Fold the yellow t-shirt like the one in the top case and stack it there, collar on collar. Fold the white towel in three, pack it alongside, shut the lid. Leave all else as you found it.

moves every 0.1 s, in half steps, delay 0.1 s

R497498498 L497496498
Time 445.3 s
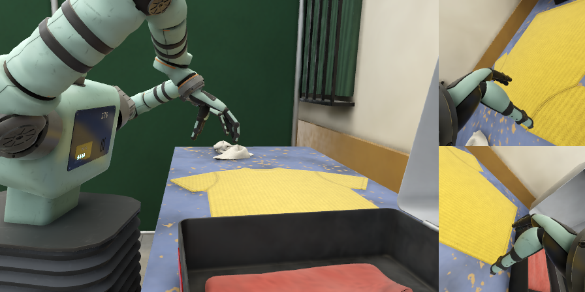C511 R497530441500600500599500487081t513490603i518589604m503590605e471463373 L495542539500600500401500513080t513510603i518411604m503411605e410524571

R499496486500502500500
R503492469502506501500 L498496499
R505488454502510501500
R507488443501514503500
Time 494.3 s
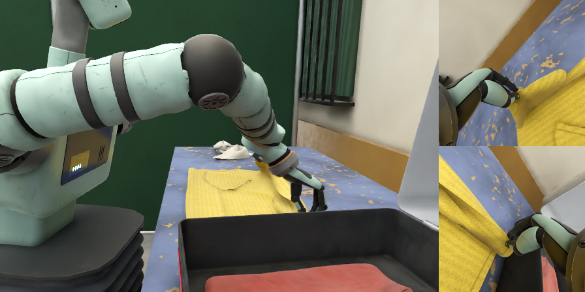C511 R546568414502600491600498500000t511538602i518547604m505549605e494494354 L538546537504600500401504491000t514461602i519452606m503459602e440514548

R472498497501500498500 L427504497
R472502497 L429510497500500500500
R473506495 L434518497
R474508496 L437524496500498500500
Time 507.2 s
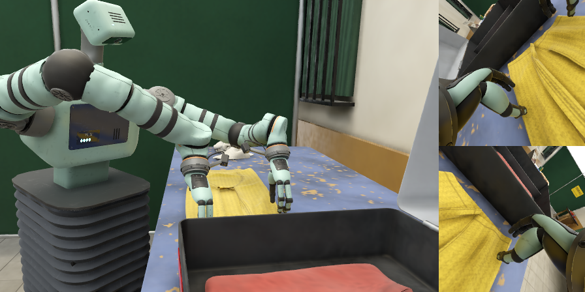C511 R492574412499600500518501402046t513510605i518568606m503569605e430495401 L537574441498600504482496598046t512490605i518431605m503431606e517544530

L494500433497514498500
R497498501 L492500436497514498500
L492500441497512498500
L493500446497510498500
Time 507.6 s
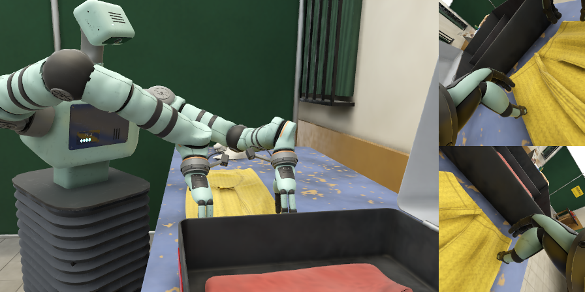C511 R492575412499600500518501402046t513510605i518568606m503569605e431496402 L537574427499600502492498600046t512490605i518431605m503431606e515543516

L494502452497510498500
L492502460498510499500
L493500477
R497496501
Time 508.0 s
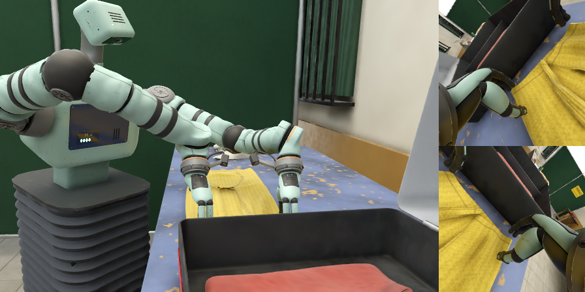C511 R492575412499600500518501402046t513510605i518568606m503569605e431496402 L537575417499600501499499600046t512490605i518431605m503431606e512542507

L496496500498500499500
hold
hold
hold
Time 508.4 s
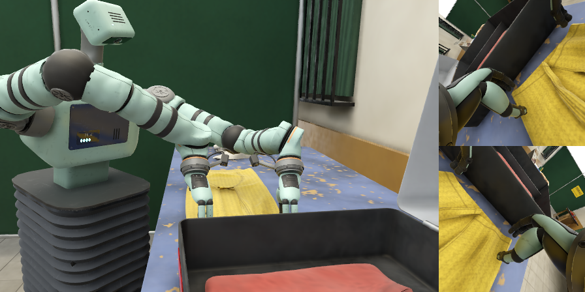C511 R492574412499600500518501402046t513510605i518568606m503569605e431495402 L537575417499600501499499600046t512490605i518431605m503431606e512542507

R499502497 L495500497
R501508494 L494504491502500501500
R502512492503500499500 L495510490
R502514492 L495512490503500499500
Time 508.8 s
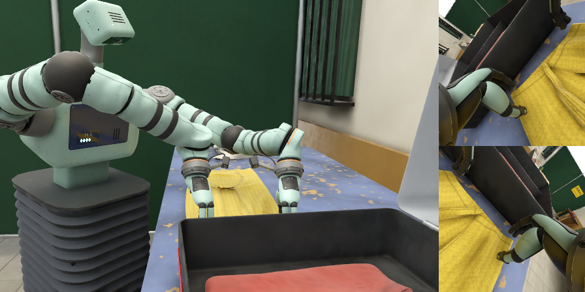C511 R493577411499600501518501402046t513510605i518568606m503569605e431497401 L536577415499600501499499600046t512490605i518431605m503431606e511542505

R501516494503500499500 L494514491
R500518496 L493514496503500499500
R498516499502500501500 L496514500
R500510500502500501500 L497510498
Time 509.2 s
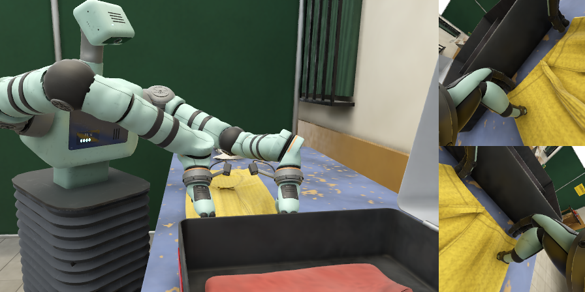C511 R493581410499600503518503402046t513510605i518568606m503569605e431501401 L536581414499600504499496600046t512490605i518431605m503431606e510543503

R500504500 L497504501501500498500
R497500501 L497498501
hold
hold
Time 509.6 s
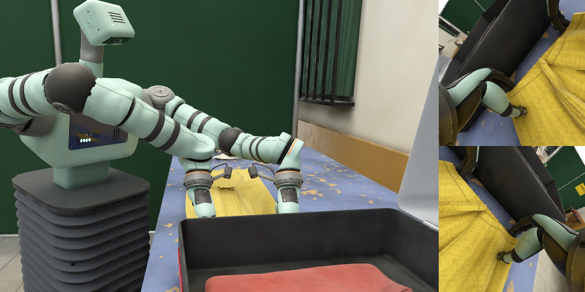C511 R493582410499600503518504402046t513510605i518568606m503569605e431501401 L536582413500600504499496600046t512490605i518431605m503431606e510543502

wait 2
R497498501 L496498502
R497500501 L496502502
R497504501 L497504501
R497504501 L497504501
R497504501 L498506503i500501500
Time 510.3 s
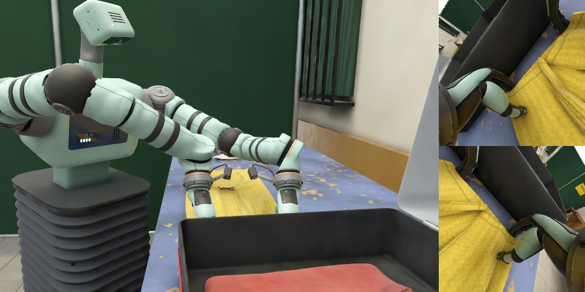C511 R493583410499600503518504402046t513510605i518568606m503569605e432502401 L536583413500600504499496600046t512490605i518431605m503431605e510544502

R497504501 L498506503
R497504501t500499500
Lt501499500
Rt500501500m500499500
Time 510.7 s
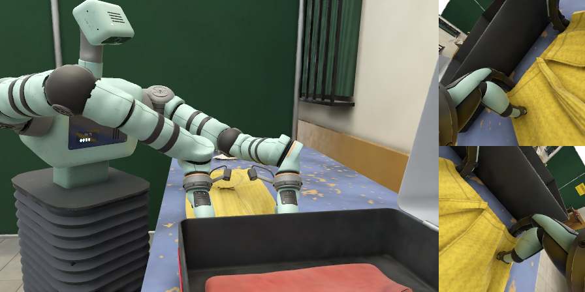C511 R493583410499600503518503402046t513510605i518568606m503569605e432502401 L536583413500600504499496600046t512490605i518431605m503431605e509544502

Rt501516498i500490499m500494499 Lt501484498i500510499m500506499
Rt502531492i499480496m500489498 L499506502t503469492i500520496m500511497
Rt504539485i499474492m500486496 Lt504460486i499526493m500515496
Rt503530487i499480493m500487496 Li499520494m500513497
Rt501511497i500490498m500491499 Lt501487495i500511497m500508499
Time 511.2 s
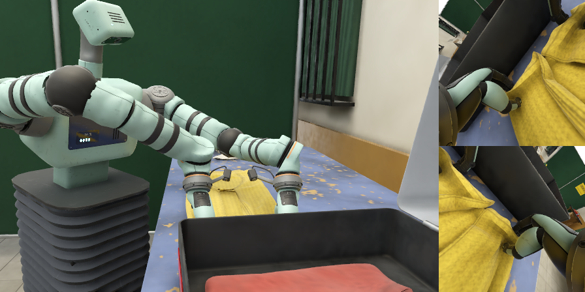C511 R493584410499600503518504402004t514537598i517551602m503556602e432503401 L536584414499600504499496600006t514465599i517448602m503444602e509544502

R497500501t500502501i500494500m500497501 Lt500495500i500508499m500504501
Rt500498502i501496500m500499501 L496502502t500500502i500505500m500502502
Rt500497502i500497500m500499501 Lt500502502i500504500
Rt499495502i500498500 L499506502t500503502
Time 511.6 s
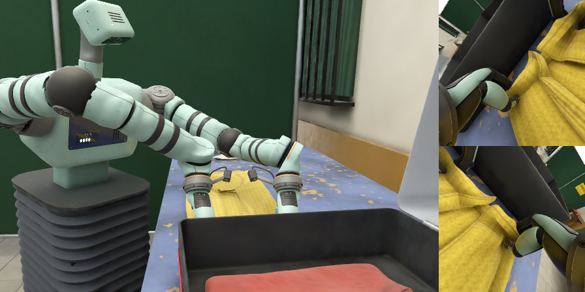C511 R493584410499600503518503402005t514536601i517552604m503554604e432503401 L536584413500600504499496600007t514466601i517447604m503446605e509544502

R500504500t499494503i500499501 Lt499504502i500503500
Lt499505502i500502500m500501500
R497504501t499494502i500501500m500500501 Li500501500
Rt499491502i500504500m500503500 Lt499508502i500498500m500498500
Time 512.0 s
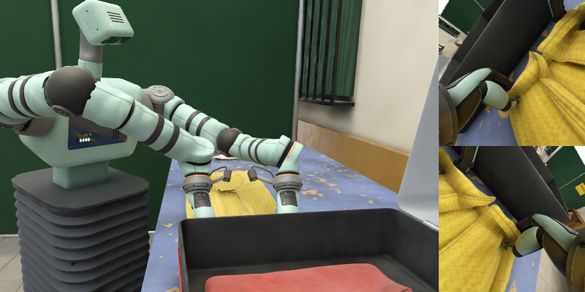C511 R493584410499600503518503402006t513534602i517551605m503553604e432503401 L535584413500600504499496600008t513467602i518447605m503446605e509544502

R499504502t499487502i500507500m500506500 Lt499512502i500494500m500495500
Rt499486503i500507501 L500506504t499513502i500493500m500494500
Rt499485503i500506501m500504501 Lt500514502i500494500m500495500
Rt500486503i500505501 Lt500514502i500495500m500496500
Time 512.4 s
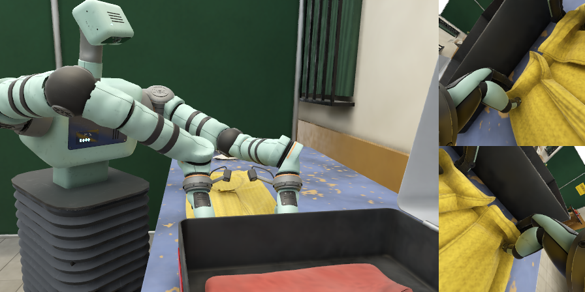C511 R493584410499600503518503402018t513527603i517557605m503559605e432503401 L535584413500600504499496600019t513473603i518442605m503441605e509544502

R497504501t500486502i501504500 Lt500513503i500497501
Rt500487502i501503500 Lt500513503m500500501
R499504502t500501500i500497499m500498499 Lt500502501i500503500m500504500
R499504502500500500500t501513497i499490498m500495498 Lt501487497i500509498m500505499
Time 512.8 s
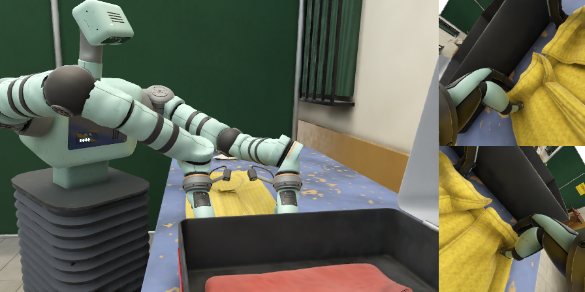C511 R493583410499600504518504402029t513519604i518562605m503560606e432503401 L535583413500600504499496600029t512481605i518438606m503439605e509544502

Rt502526491i499482495m501492497 L500506504t503471489i499519494m500509496
Rt504533485i499479492m501490496 Lt504464483i499522491m501511495
Rt504527486i500483493m500491497 Lt504472486i500518493m501510497
Ri500483493m500492498 L497502501i500517493
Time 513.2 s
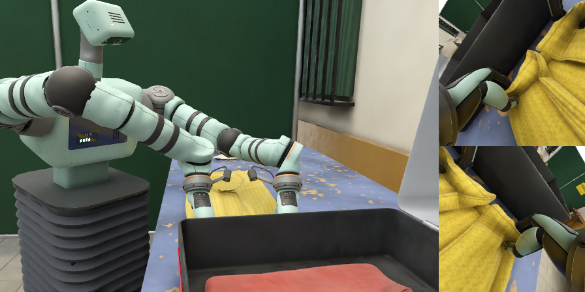C511 R493584410499600504518504402003t513536600i517550603m504553603e432503401 L536584414499600504499496600003t513464600i517449603m504448602e509544502

R497502501i499484494 Lm500507498
Rt502518491i496487495 L497504501t502481490i498516494
Rt501513495i496490497m500494499 Lt502486494i501513496m500506499
R498504499t501506499i498493499m500497500 L499506502t502493498i501508498m500503500
